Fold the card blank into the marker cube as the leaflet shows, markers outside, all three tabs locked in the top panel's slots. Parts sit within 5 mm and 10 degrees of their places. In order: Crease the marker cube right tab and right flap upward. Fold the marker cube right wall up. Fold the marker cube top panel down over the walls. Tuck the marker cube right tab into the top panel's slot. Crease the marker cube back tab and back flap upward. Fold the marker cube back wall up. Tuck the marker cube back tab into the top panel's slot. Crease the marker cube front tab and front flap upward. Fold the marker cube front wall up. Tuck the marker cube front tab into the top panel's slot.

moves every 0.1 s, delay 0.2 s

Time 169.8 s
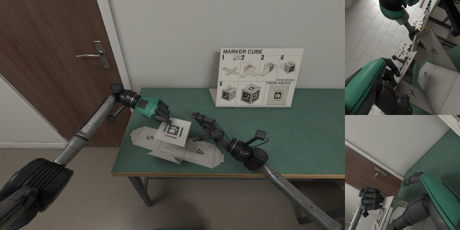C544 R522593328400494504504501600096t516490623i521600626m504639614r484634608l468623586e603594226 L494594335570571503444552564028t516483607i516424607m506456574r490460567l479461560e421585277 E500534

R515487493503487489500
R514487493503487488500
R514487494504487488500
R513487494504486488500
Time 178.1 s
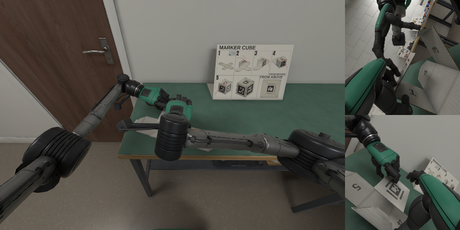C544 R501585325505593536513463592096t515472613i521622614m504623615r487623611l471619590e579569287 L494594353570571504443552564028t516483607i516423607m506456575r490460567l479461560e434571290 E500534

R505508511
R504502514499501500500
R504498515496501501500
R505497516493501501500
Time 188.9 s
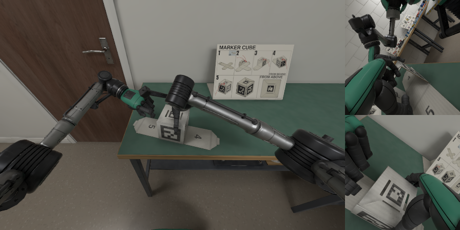C544 R506593339500600502522498597096t515481619i521613620m504612622r488613618l472610598e578570287 L476595343552585499431543558028t516483607i516424608m506456575r490460567l479461560e417574282 E500534

R504499501500491500500 L494509497498488512500
R505499502500489500500 L495509497497488512500
R505500502500488500500i500499500 L495509497497488512500
R505500502500489500500t500501500 L494509498497488512500
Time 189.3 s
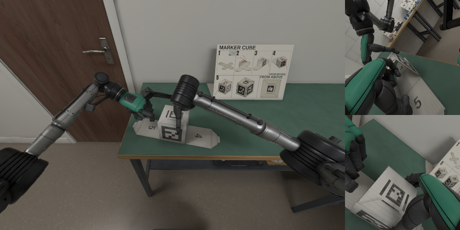C544 R507593340500600502513498599096t515481619i521612621m504612622r488613618l472610598e581570286 L473599342536593504415531542028t516483607i516424608m506456575r490460567l479461560e410575278 E500534

R503500501500490500500 L494510498497487512500
R502499501500492500500 L495510498497488512500
L495509497497488512500
L494509498497488512500
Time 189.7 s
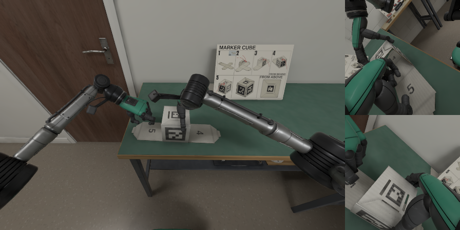C544 R509593340500600502498498600096t515482619i521612621m504612622r488613618l472610598e586569284 L470603341520598504405518527028t516483607i516424608m506456575r490460567l479461560e405575275 E500534

L494509498498489511500
L496508498498490510500
Rt500501501 L497506498498492508500
L497504499499495506500
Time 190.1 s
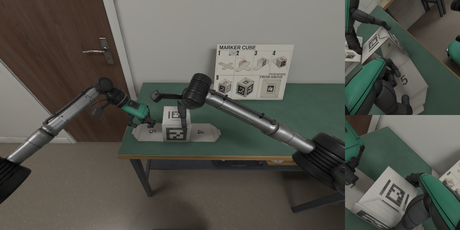C544 R509593341500600502495498600096t515482619i521612621m504612622r488613618l472610598e587569283 L467608340500600502400500507028t516483607i516424608m506456575r490460567l479461560e403574274 E500534

L498502500
R500500500 L500500500500499501500
L500500500
hold
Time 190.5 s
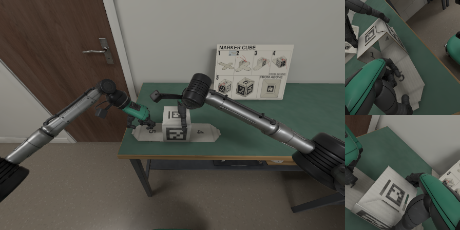C544 R509593341500600502495498600096t515482620i521612621m504612622r488613618l472610598e587569283 L465610340493600500400493501028t516483607i516424608m506456575r490460567l479461560e402574273 E500534

Rt501498498i500502499m500503498r500503498l500503498
Rt501493495i500509494m500509494r500508494l500508494
Rt502485490i500515489m500512491r500510492l499511490
Rt500488492i500512491m500511492r500508494
Ri500506495r500507495
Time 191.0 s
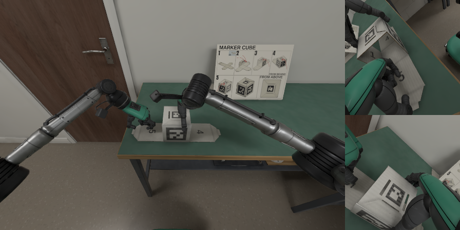C544 R509593341500600502495498600096t515481619i521613620m504614621r487614617l471612597e587569283 L465610340493600500400493500028t516483607i516424608m506456575r490460567l479461560e402574273 E500534

Ri500501499l500502497
Rr500503498
Rt499500500l500501499
hold
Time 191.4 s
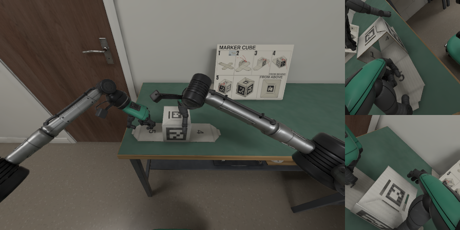C544 R509593341500600502495498600096t516467610i521626610m504626612r487626609l471621588e587569283 L465610340493600500400493500028t516483607i516424608m506456575r490460567l479461560e402574273 E500534

hold
hold
hold
R500496500
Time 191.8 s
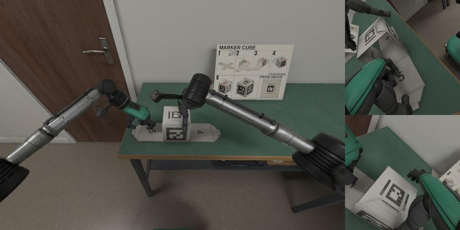C544 R509593341500600502495498600096t515467611i521626610m504626612r487627608l470622587e587569283 L465610340493600500400493500028t516483607i516424608m506456575r490460567l479461560e402574273 E500534

R500477500
R500458499e496481511
R500452499
R500459500
R500476500
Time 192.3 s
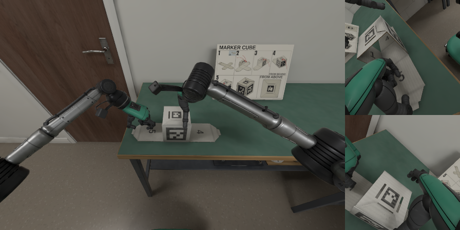C544 R509584341500600502495498600096t515467610i521626610m504626612r487627608l470622587e586565285 L465610340493600500400493500028t516483607i516424608m506456575r490460567l479461560e402574273 E500534

hold
R500499500
hold
hold
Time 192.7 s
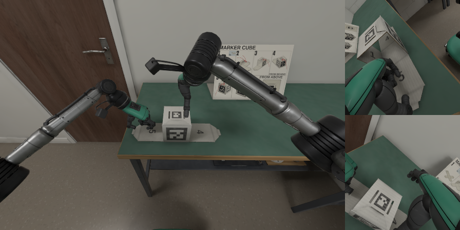C544 R509573341500600502495498600096t515467610i521626610m504626612r487627608l470622587e584561288 L465610340493600500400493500028t516483607i516424608m506456575r490460567l479461560e403574273 E500534

Rt500502502i499497503m500493503r500498501
Rt501507506i497491508m500462505r500476508l500493507
Rt501514510i495485511m501430487r500436499l503461519
Rt501517510i495483510m502432468r502422472l507427503
Rt500514507i497487506m502458463r503442455l508428469
Rl505457457
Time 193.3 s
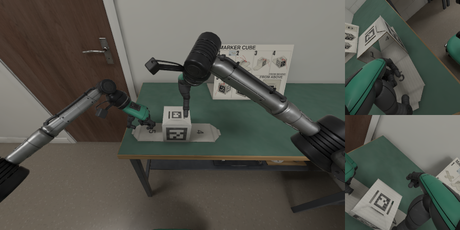C544 R509573341500600502495498600096t515472614i519621616m504602617r487612614l470618592e584561288 L465610340493600500400493500028t516483607i516424608m506456575r490460567l479461560e403574273 E500534

Rm501496491r501495484l502489469
Rm500498494l501499492
Rr500500494l501501496
Rr500500495l500501497
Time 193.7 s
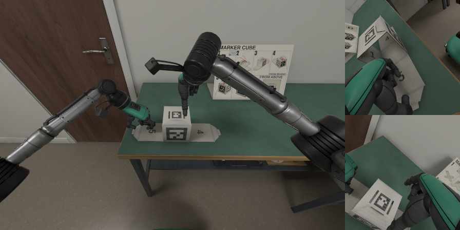C544 R509573341500600502495498600073t516487623i515605624m506545580r490540573l478538567e584561288 L465610340493600500400493500028t516483607i516424608m506456575r490460567l479461560e402574273 E500534

Rr500500497
Rr500500499l500500499
hold
hold
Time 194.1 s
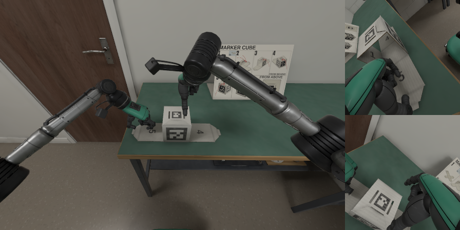C544 R509573341500600502495498600071t515488623i515605624m506543575r490540566l479539560e584561288 L465610340493600500400493500028t516483607i516424608m506456575r490460567l479461560e402574273 E500534

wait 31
R507500500500496500500t500504501i500489502
R515501499501491501500t500510501i500483500
R524502499501486501500t500511501i500484496
R530502499501483501500t500511500i500488489 L501500499
R532502499502482501500t500510495i501488484
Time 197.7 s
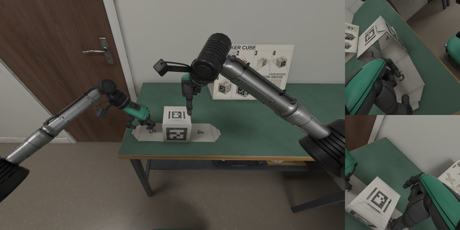C544 R513573340499600503486497599057t516495624i515591625m506543575r490540566l479539560e588561286 L465610340493600500400493500028t516483607i516424608m506456575r490460567l479461560e403574273 E500534

R531503498502482501500t500512488
R531503498501482501500t500512483i500497493
R530504499501482501500t500508488i500499498 L500500499
R529505499501482501500t499507498i501493498m500500498r500500499l500500499 L500500499500501500500
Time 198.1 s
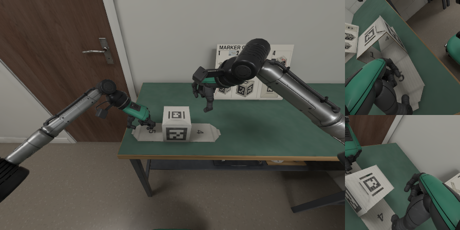C544 R526575340498600505460495592035t516510617i516577608m506543575r490540566l479539560e602562276 L466610340493600500400493500028t516483607i516424608m506456575r490460567l479461560e402574273 E500534

R526507499501482501500t499499500i500499500m500500499r500500499l501500500
R522509499501482501500t500503498i500498500
R519510500501482501500t501509495i501494498m500500498r500501498l500500498e511496486
R516512500501482501500t501501497i500502500m500500501r500500501l500500501 L499501499
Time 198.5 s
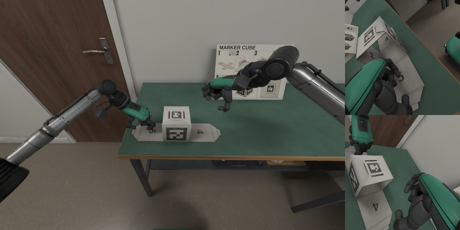C544 R538577340495600506437492578027t515516610i517574607m506543573r490540566l479539559e612561265 L466610340493600500400493501028t516483607i516424608m506456575r490460567l479461560e402574273 E500534

R514514500501482500500r500500501l500500501
R512515500501481501500i499506502
R510516500500481501500
R507518500500482501500
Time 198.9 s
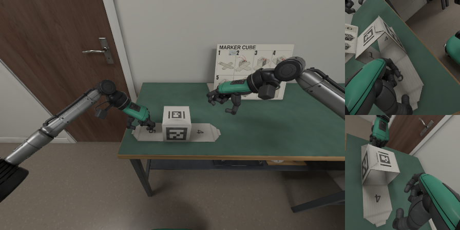C544 R544582340492600506419491558026t516519606i517575607m506543574r490540566l479539560e615561260 L465610339493600500400493501028t516483607i516424608m506456575r490460567l479461560e402574273 E500534

R506519500500482500500
R505520500500482500500 L500500499
R504521500500481501500
R504524500501481501500
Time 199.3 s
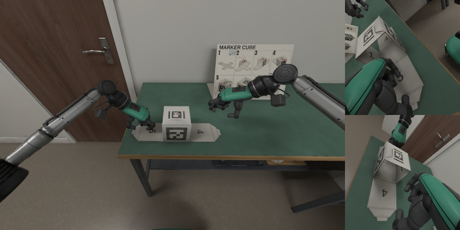C544 R547590340490599503407489534027t516518606i516576608m506543574r490540566l479539560e614564261 L465610339493600500400493501028t516483607i516424608m506456575r490460567l479461560e402574273 E500534

R504528500501482500500
R504533500500486500500
R503536500500490500500 L500500499
R502532500500495500500
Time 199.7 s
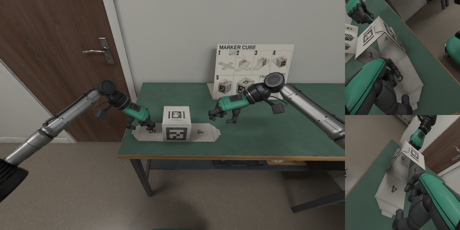C544 R549601340488599501401488508027t516518606i516576608m506543574r490540566l479539560e609568264 L465610339493600500400493501028t516483607i516424608m506456575r490460567l479461560e402574273 E500534

R500523500
R499512499 L500500500
hold
hold
